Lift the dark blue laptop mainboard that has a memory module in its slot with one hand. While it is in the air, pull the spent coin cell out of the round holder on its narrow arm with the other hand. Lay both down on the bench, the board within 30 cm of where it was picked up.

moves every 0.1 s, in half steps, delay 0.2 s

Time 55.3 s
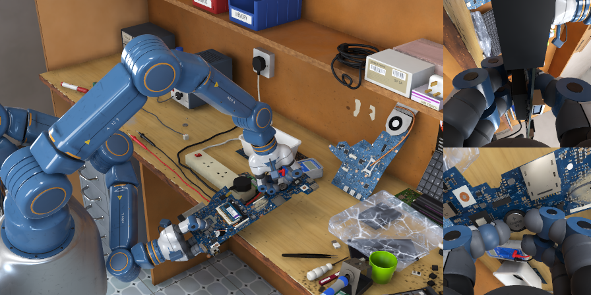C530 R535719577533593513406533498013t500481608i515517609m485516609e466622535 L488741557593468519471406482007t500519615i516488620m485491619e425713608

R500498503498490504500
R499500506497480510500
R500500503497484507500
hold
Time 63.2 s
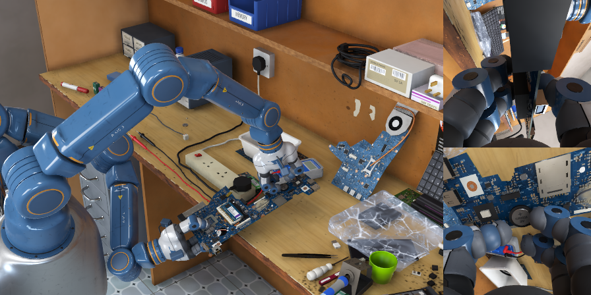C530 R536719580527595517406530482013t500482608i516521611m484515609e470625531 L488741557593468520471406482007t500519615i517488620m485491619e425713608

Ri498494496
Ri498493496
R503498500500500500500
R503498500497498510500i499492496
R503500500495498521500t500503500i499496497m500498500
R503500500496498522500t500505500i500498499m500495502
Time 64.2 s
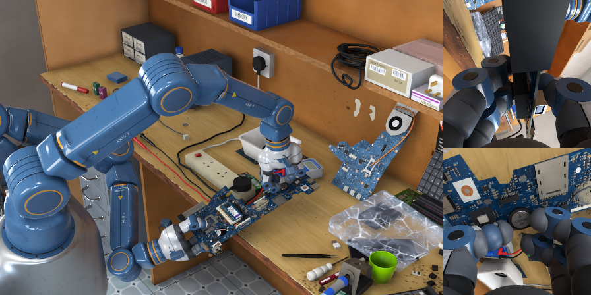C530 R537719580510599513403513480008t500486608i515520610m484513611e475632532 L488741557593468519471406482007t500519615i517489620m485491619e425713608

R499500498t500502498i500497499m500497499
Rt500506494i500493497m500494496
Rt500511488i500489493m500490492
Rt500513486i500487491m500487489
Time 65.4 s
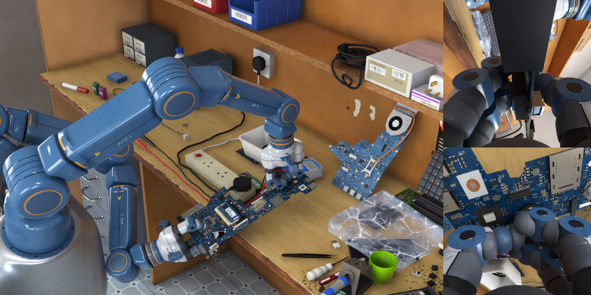C530 R537719580508599513403511479000t500494603i516508604m482502606e475633532 L487741557593468519471406482007t500519615i516489620m485491619e425714608

R495488496505502479500t500487503
R497494500504502485500t500494502m501507501
R499498498t500498501i500502501
R500498500500500497500t500501500m501501500
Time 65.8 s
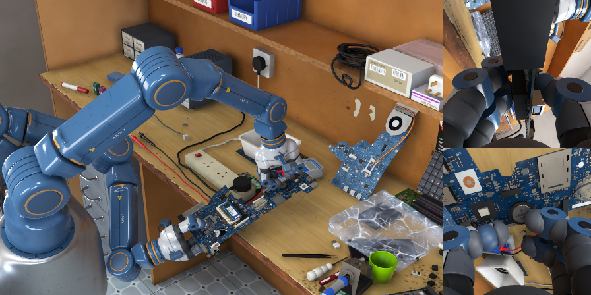C530 R536717579521596515405524481016t500479608i515518609m484517609e471626530 L488741557593468519471406482007t500519615i516489620m485491619e425713608

hold
Rt500501500
hold
hold
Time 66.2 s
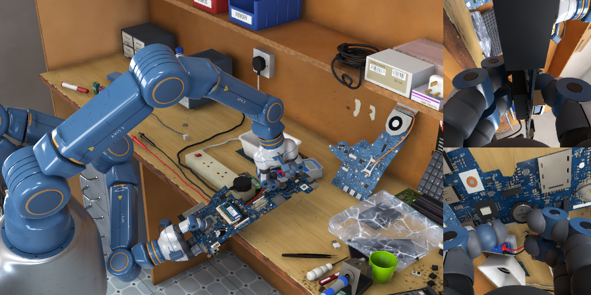C530 R536717579523596515405525481016t500479608i515518609m484518609e470625530 L488741557593468519471406482007t500519615i516489620m485491619e425713608

R498498497499494498500
R500498493498490494500
R500500490497488492500
R500500490497486492500
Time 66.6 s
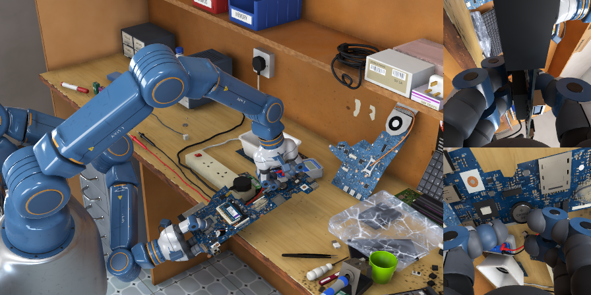C530 R536717578524596516406527477016t500480608i515518609m484518609e470625529 L488741557593468519471406482007t500519615i516489620m485491619e425713608

R500500490497486492500
R500500493498488494500
R500498493498492494500
R499498496499494496500
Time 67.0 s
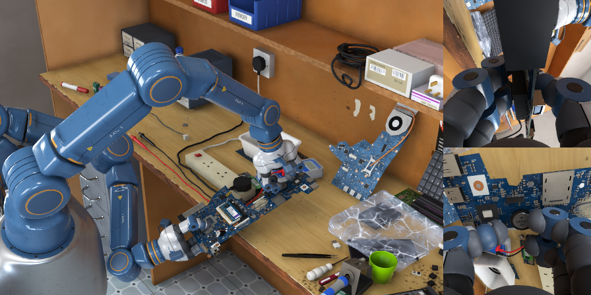C530 R536717576527595516411531467016t500480608i515518609m484518609e469624528 L488741557593468519471406482007t500519615i516489620m485491619e425713608

R499500498499496498500
hold
hold
R499498498 Lt499478484i501522485m500521485
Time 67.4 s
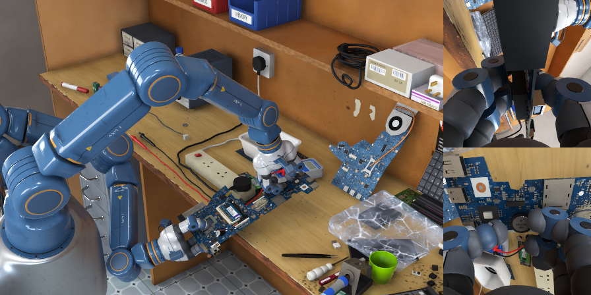C530 R536717576529594516412533464016t500480608i515518609m484518609e469623527 L488741557593468519471406482007t500519615i516489620m485491619e425713608

hold
hold
R501504502
R502510503497500500500
R502512503
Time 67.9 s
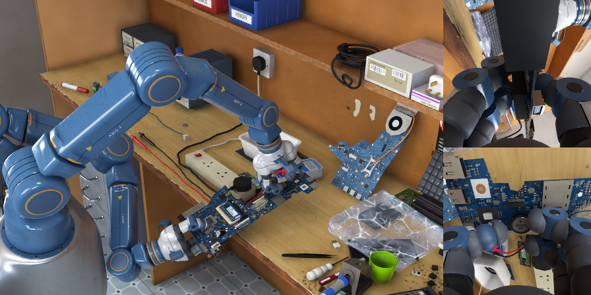C530 R536717576529594516412533465016t500480608i515518609m484518609e469623527 L488741557593468519471406482007t500519615i516488620m485490619e425713608

R502510503
R501506502
R500504500
R500502500
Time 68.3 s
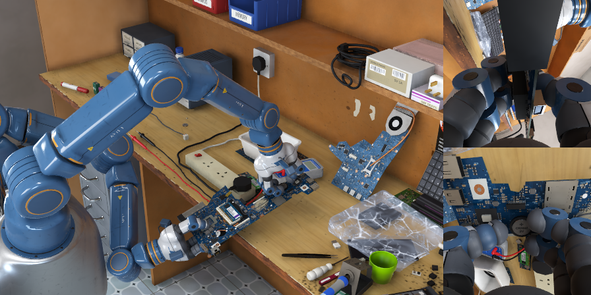C530 R537720577529595515412532464016t500480608i515518609m484518609e470625529 L488741557593468519471406482007t500519615i516488620m485490619e425713608

hold
hold
R503498500
R505496504
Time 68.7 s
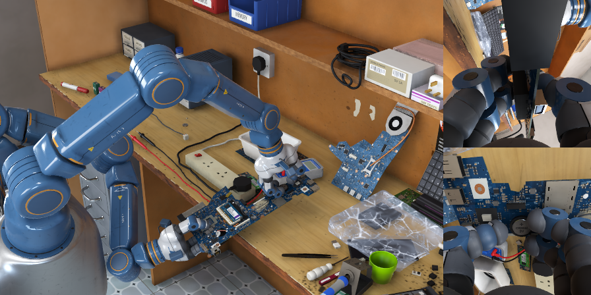C530 R537720577529595515412532464016t500480608i515518609m485518609e470625529 L488741557593468519471406482007t500519615i516488620m485490619e425713608

R506496505m501501501
R506496505
hold
hold
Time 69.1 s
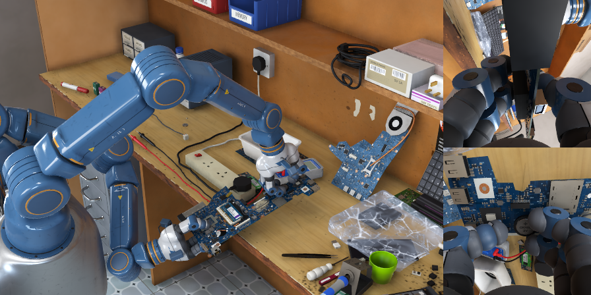C530 R538720578529595515412532464017t500480608i515519610m485519610e471626530 L488741557593468519471406482007t500519615i516488620m485490619e425713608

hold
R499490498
R495484496
R486488501502500499500m499499499
R477498506503498498500
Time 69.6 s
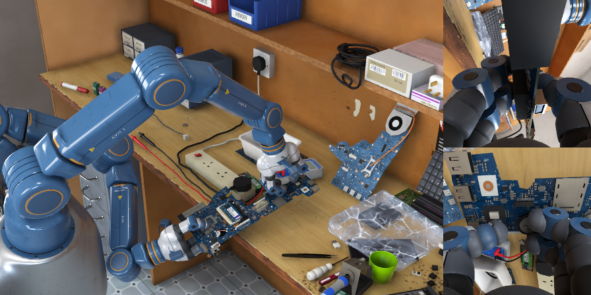C530 R538718577529595515412532464017t500480608i515519610m485519610e470625529 L488741557593468519471406482007t500519615i516488620m485490619e425713608

R479502508
R485502506
R491502501
R496500501
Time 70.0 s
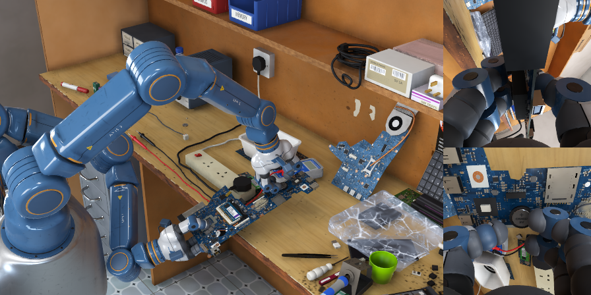C530 R534718579530594517413534464016t500480608i515519610m485518609e468623529 L488741557593468519471406482007t500519615i517488620m485490619e425713608

hold
hold
R498500501502500496500
R498504501504498495500
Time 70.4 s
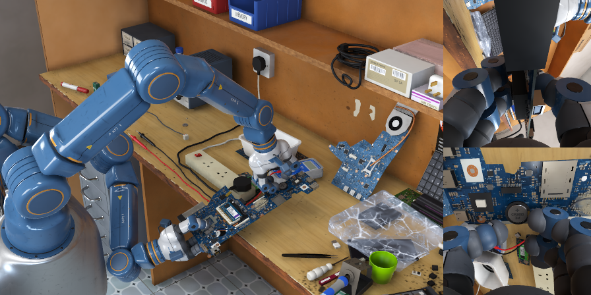C530 R534718579530594517413534464016t500480608i515519610m485518609e468623529 L488741557593468519471406482007t500519615i517488620m485490619e425713608

R500506503
R501508502
R504506502
R507502503
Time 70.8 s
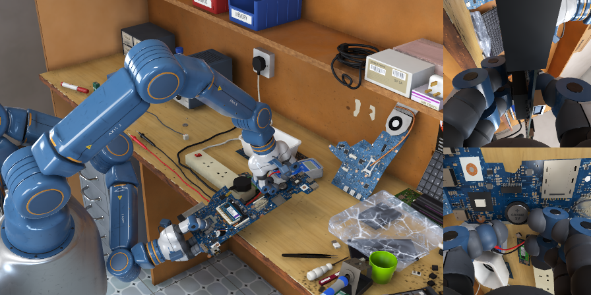C530 R534719579532593518414536464016t500480608i515519610m485518609e468623530 L488741557593468519471406482007t500519615i517488620m485490619e425713608

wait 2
Ri500499499
hold
L497498500
L490500497
Ri500498499 L485502493
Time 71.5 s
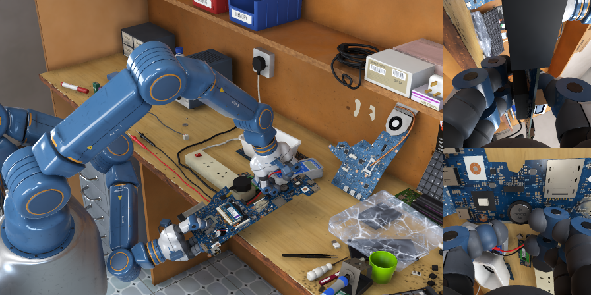C530 R535720580531593518414536464017t500480608i515520610m485518609e469624530 L488741557593468519471406482007t500519615i516488620m485490619e425713608

L484504492
Ri500495497 L484504492
R501498502500500497500i500492496 L485504493
R504496502i500490495 L485504493
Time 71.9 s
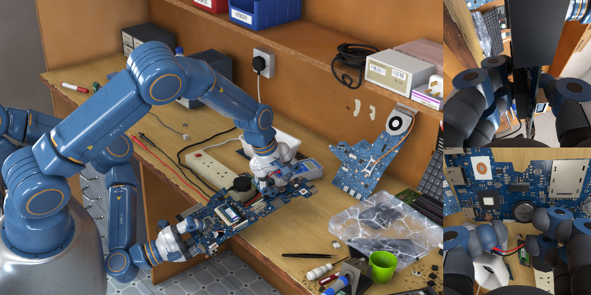C530 R534720580531593518414536464019t500480608i515524612m485518609e469624530 L486742556593468520471406482007t500519615i517488620m485490619e424714607

Ri500488494 L486504495
Ri500486492 L488504494
Ri500484491
Ri500482490
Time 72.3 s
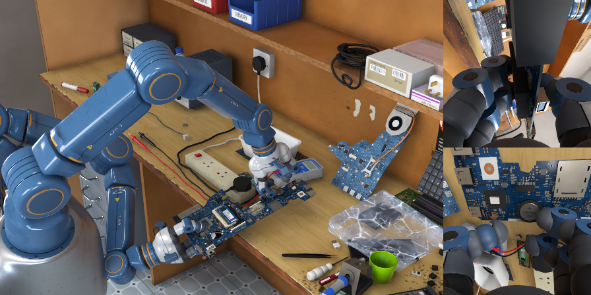C530 R534720579531593518414536464021t500480608i515527613m485518609e469624530 L485742556593468520471406482007t500519615i517488620m485490619e424715607

Ri500481489
Ri500480487
Ri501479486
Ri501478485
Ri501478484 L488502494
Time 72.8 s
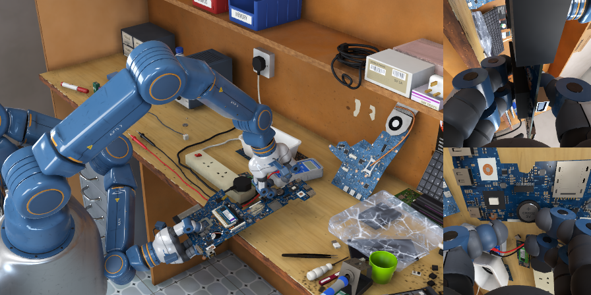C530 R534721579531593517414535464020t500480608i515525612m485518609e469624530 L485742556593468520471406482007t500519615i517488620m485490619e424715607

Ri501478484
R508492504i500478483
Ri500478482
Ri500478482
Ri501478482
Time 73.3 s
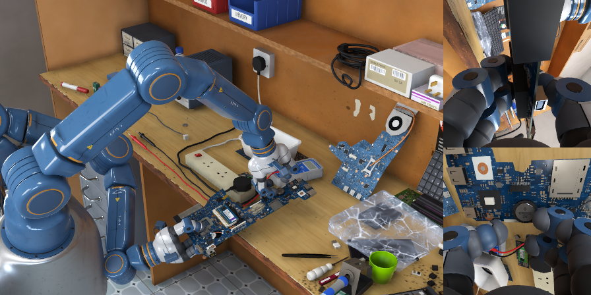C530 R533721579531594517413535464018t500480608i515523611m485518609e469624530 L485742556593468520471406482007t500519615i517488621m485490619e424714607

Ri501478482
Ri501478481 Lt500479484i498524483
hold
Ri500479481
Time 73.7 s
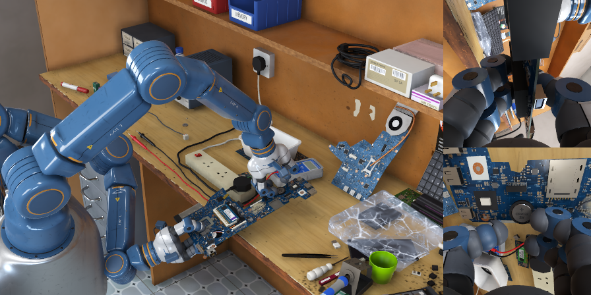C530 R533721579531594517413535464017t500480608i516520610m485518609e469624530 L485742556593468520471406482007t500519615i517488621m485490620e424714607

hold
hold
R512492506487502489500i499479481
R511494509472506485500
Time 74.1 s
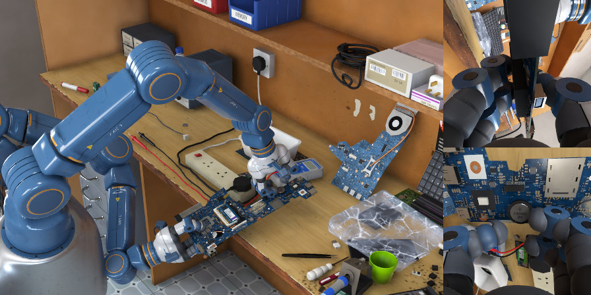C530 R533721579531594517413535464017t500480608i516519610m485518609e469624530 L485742556592468520471406482007t500519615i517488621m484490620e424714607

R511492515467506482500e468502589
R501502504467506485500i500500501
R498500501479504491500i500512510
Ri500514512
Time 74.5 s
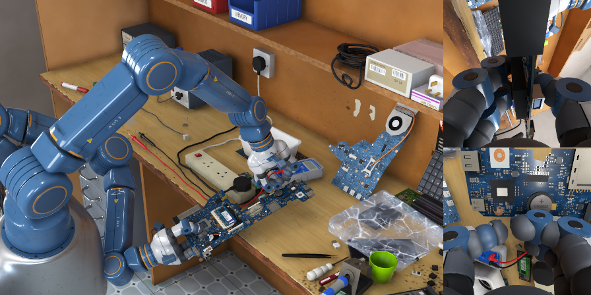C530 R535721581540592498415536461008t500480608i515501594m485518609e463624547 L483743555593468519471406482007t500518615i516488620m484490619e424715607

Ri500513510
hold
Ri500506504
R497492500
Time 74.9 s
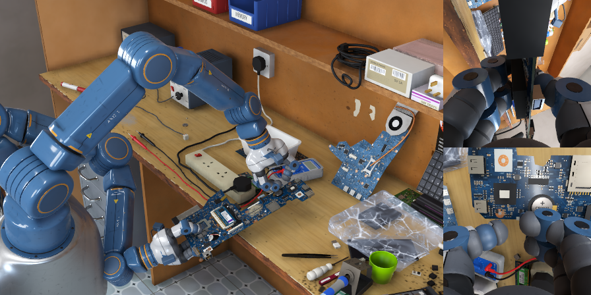C530 R535721581542590492415536460014t500480608i515514607m485518609e462624549 L483743555593468519471406482007t500518615i516488620m484490619e424715607

R496484495 L502498499
R497484492511500505500 L507496503
R499490491519498509500 L512494503
R499492488523498511500 L516492506
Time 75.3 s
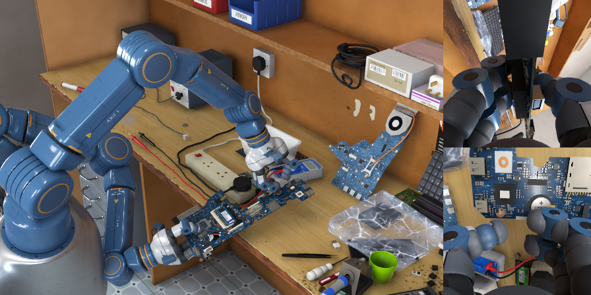C530 R534719581542591493415536460016t500480608i515518609m485518609e462623546 L484743555593468519471406482007t500518615i516488620m484490619e424715607

R497492490521498512500 L514492505
R499492491519498509500 L511492505
R500494493515498507500 L510494503
R501498494512498506500
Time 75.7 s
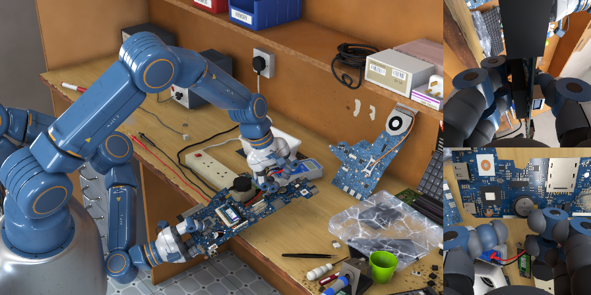C530 R534717578534594508413535465016t500480608i515519609m485518609e466621534 L487741556593468519471406482007t500518615i516488620m484490619e425714608

R502500496511498505500
R500500497
hold
hold
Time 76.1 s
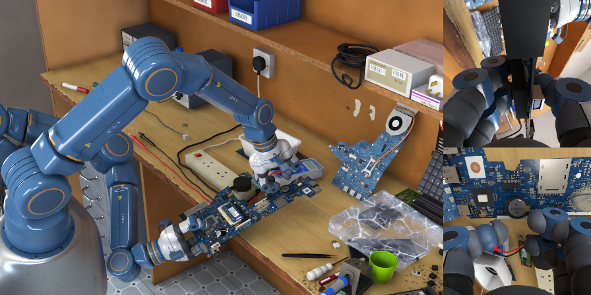C530 R534717577530594516412534467016t500480608i515519609m485518609e467622529 L488741557593468519471406482007t500518615i516488620m484490619e425714608

hold
R501506502502500499500 L500498500
R502512503504500495500
R501514502
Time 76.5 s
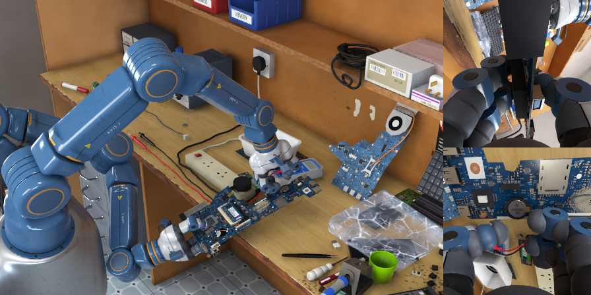C530 R534717577531594517412534467016t500480608i515519609m485518609e468622529 L488741557593468519471406482007t500518615i516488620m484490619e425714608

R501510502
R501508502
R501506502
R500504500
